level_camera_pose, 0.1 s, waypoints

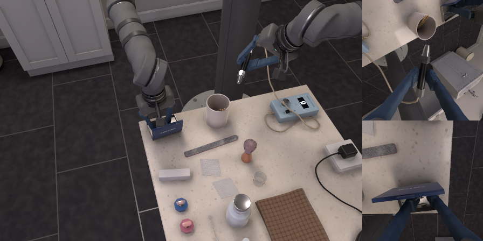R -81 833 592, 4 100 1, -93 4 -37, 16. L 173 650 693, -43 81 40, -83 -53 17, 17. Camera 1611, -2 80 60, 100 2 0
R480708398504600501407504463016 L543663423457581540417447517017

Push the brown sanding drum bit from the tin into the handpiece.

R478709398501600500407501463010 L543662423457581540417447517000
